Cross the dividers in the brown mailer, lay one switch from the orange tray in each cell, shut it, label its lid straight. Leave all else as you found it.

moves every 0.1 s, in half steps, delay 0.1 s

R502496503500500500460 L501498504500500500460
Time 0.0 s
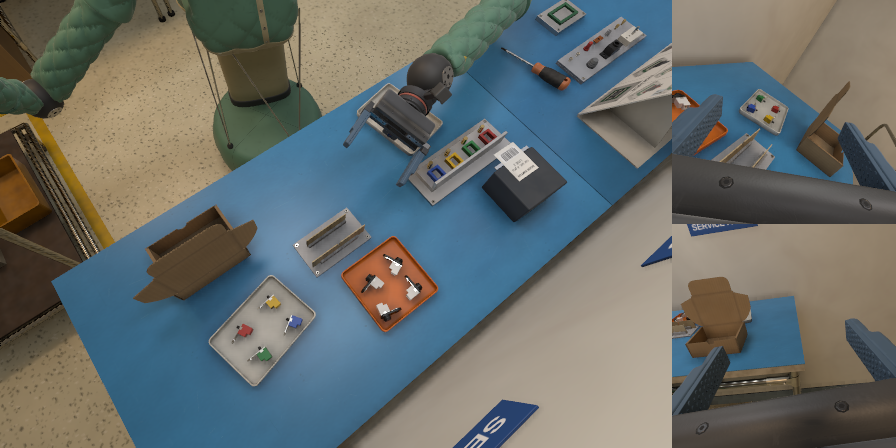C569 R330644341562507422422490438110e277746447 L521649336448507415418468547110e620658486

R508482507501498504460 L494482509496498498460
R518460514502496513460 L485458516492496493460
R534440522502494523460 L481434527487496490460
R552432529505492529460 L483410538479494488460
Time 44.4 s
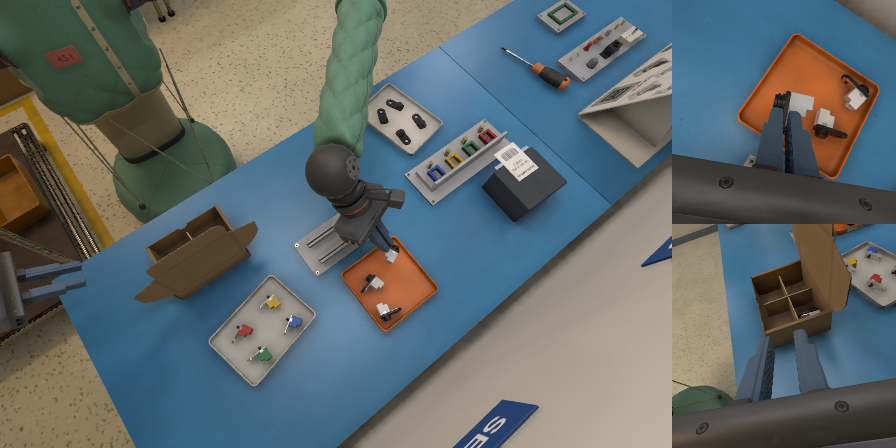C569 R397661288577550541547500412020e234662288 L527675309552579467447500415004e511629454

L416470538496506495500e502488519
L409484542496506495500e502490519
L404492542498508497500e501494514
L404490542498508497500e500494510
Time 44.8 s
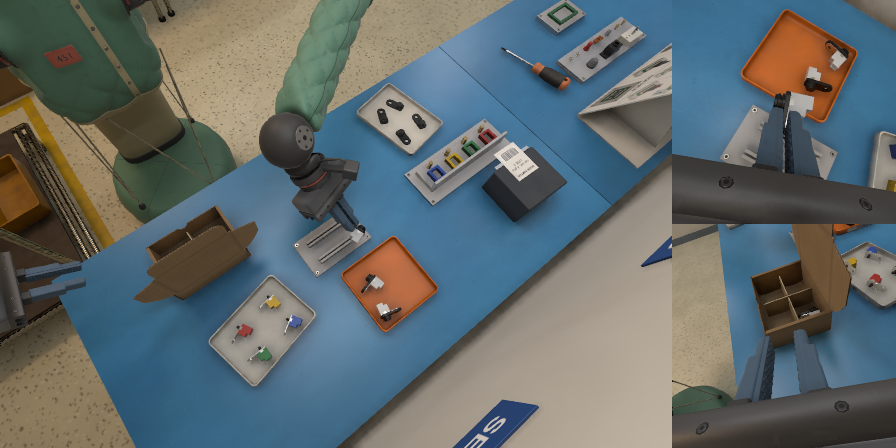C569 R397661288577550541547500412020e234662288 L508671317553576462442500418004e511625461

L404490542498508497500e500494507
L404492542496508495500e498492504
L405492540498508497500e496490498
L399492536499510498500e494490489
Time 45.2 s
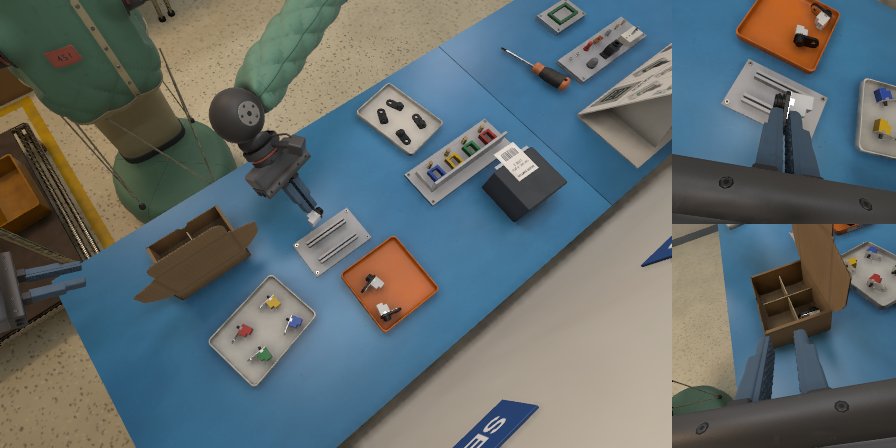C569 R397661288577550541547500412020e234662288 L490670325553573458438500421004e511623464

L396494521503512500500e491488472
L395500504506512505500e487488452
L397504480511514512500e481490432
L403508461518518517500e476492418
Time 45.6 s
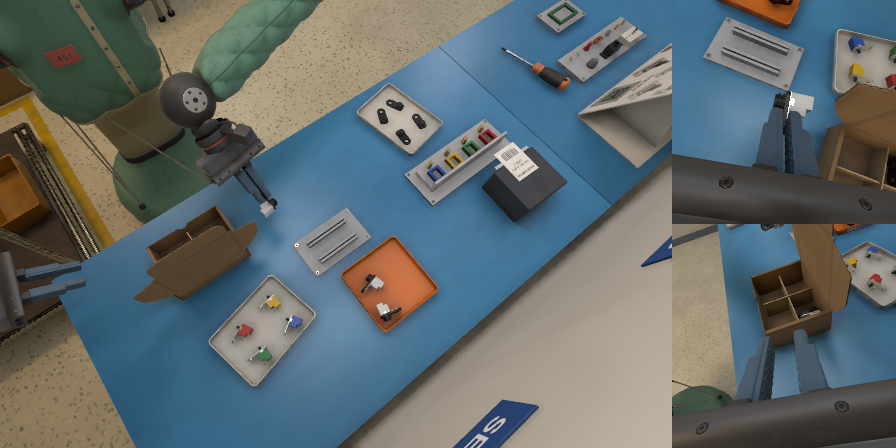C569 R397661288577550541547500412020e234662288 L467669327548575455432500427004e509619460

L407510447520518520500
L416510446520518520500
L431508452519516518500
L451502465512512513500
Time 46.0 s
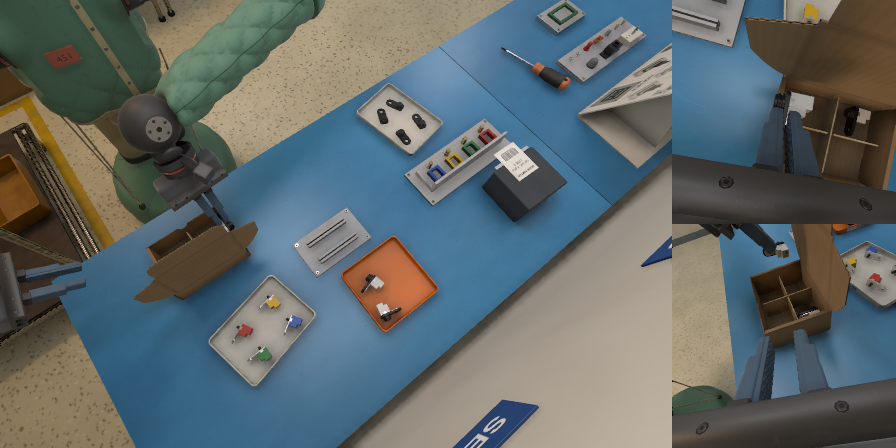C569 R397661288577550541547500412020e234662288 L448672315531587463422501437004e503618442

L475500484506506508500
L492498499
hold
hold
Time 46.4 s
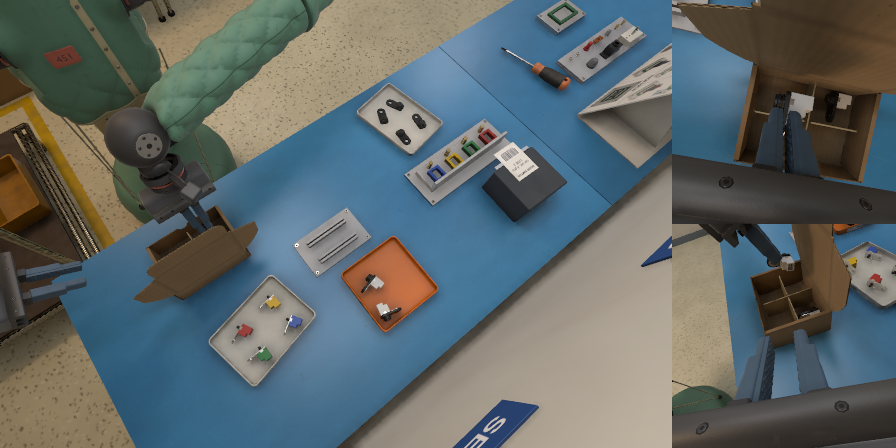C569 R397661288577550541547500412020e234662288 L443673312526590466420500440004e501619435

L510518490
L517540480e498522477
L519554478499500498500
L515556486
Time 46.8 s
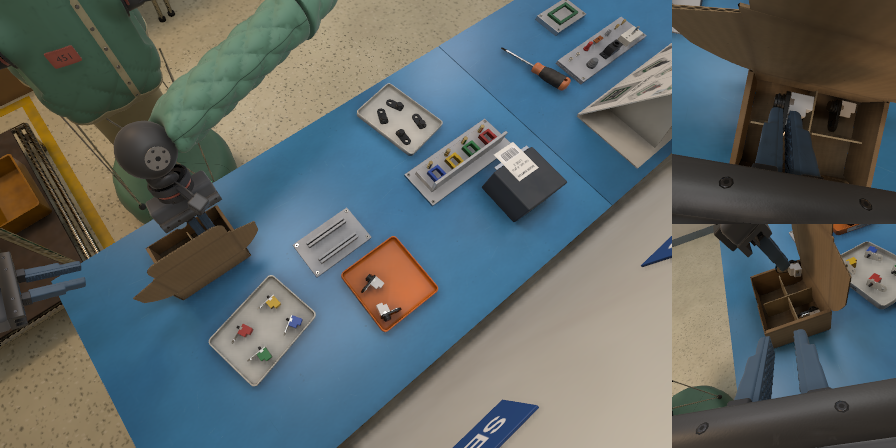C569 R397661288577550541547500412020e234662288 L445678309526590466420500440004e501621433

L508556494
L504546499
L501534502
L500522503
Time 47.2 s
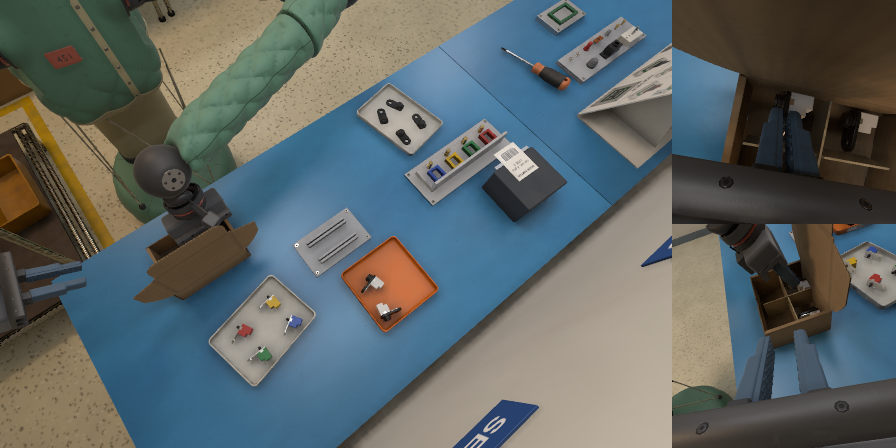C569 R397661288577550541547500412020e234662288 L447690307526590465420500440004e502627431

L500510503
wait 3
L500498503500500500515
hold
hold
